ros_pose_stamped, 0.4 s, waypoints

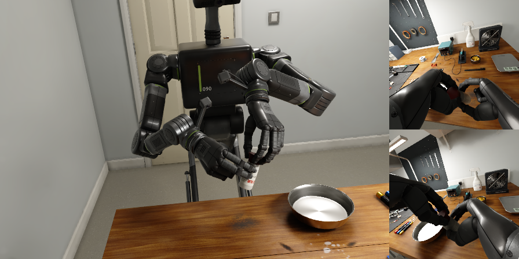R 641 7 120, 18 82 -55, 97 -5 24, 26, tips 15 24 124, 23 66 125, 6 66 125, -10 42 56, -22 42 51. L 632 21 152, 22 -33 -92, -91 -42 -7, 21, tips 17 -32 123, 21 -65 125, 4 -70 126, -13 -61 121, -28 -63 109. Camera 1306 -130 518, -92 2 -39, 5 100 -8
right_pose: {position: {x: 0.6411, y: 0.0069, z: 0.1201}, orientation: {x: -0.596, y: -0.647, z: -0.410, w: 0.241}}
right_gripper: {position: 0.0263}
right_thumb: {thumb_x: 0.0151, thumb_y: 0.0244, thumb_z: 0.1241}
right_index: {index_x: 0.0233, index_y: 0.0659, index_z: 0.1254}
right_middle: {middle_x: 0.0064, middle_y: 0.0656, middle_z: 0.1248}
right_ring: {ring_x: -0.0103, ring_y: 0.0424, ring_z: 0.0559}
right_little: {little_x: -0.0220, little_y: 0.0419, little_z: 0.0510}
left_pose: {position: {x: 0.6319, y: 0.0213, z: 0.1517}, orientation: {x: 0.821, y: -0.534, z: 0.186, w: 0.079}}
left_gripper: {position: 0.0207}
left_thumb: {thumb_x: 0.0169, thumb_y: -0.0316, thumb_z: 0.1232}
left_index: {index_x: 0.0213, index_y: -0.0646, index_z: 0.1253}
left_middle: {middle_x: 0.0043, middle_y: -0.0699, middle_z: 0.1255}
left_ring: {ring_x: -0.0126, ring_y: -0.0605, ring_z: 0.1212}
left_little: {little_x: -0.0278, little_y: -0.0631, little_z: 0.1091}

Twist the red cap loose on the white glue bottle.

right_pose: {position: {x: 0.6418, y: 0.0059, z: 0.1211}, orientation: {x: -0.596, y: -0.645, z: -0.413, w: 0.242}}
right_gripper: {position: 0.0118}
right_thumb: {thumb_x: 0.0190, thumb_y: 0.0588, thumb_z: 0.1110}
right_index: {index_x: 0.0212, index_y: 0.0483, index_z: 0.1193}
right_middle: {middle_x: 0.0058, middle_y: 0.0511, middle_z: 0.1197}
right_ring: {ring_x: -0.0106, ring_y: 0.0422, ring_z: 0.0562}
right_little: {little_x: -0.0212, little_y: 0.0410, little_z: 0.0517}
left_pose: {position: {x: 0.6322, y: 0.0227, z: 0.1523}, orientation: {x: 0.969, y: -0.145, z: 0.133, w: 0.147}}
left_gripper: {position: 0.0068}
left_thumb: {thumb_x: 0.0195, thumb_y: -0.0596, thumb_z: 0.1111}
left_index: {index_x: 0.0202, index_y: -0.0450, index_z: 0.1178}
left_middle: {middle_x: 0.0046, middle_y: -0.0581, middle_z: 0.1215}
left_ring: {ring_x: -0.0124, ring_y: -0.0618, ring_z: 0.1216}
left_little: {little_x: -0.0277, little_y: -0.0635, little_z: 0.1091}
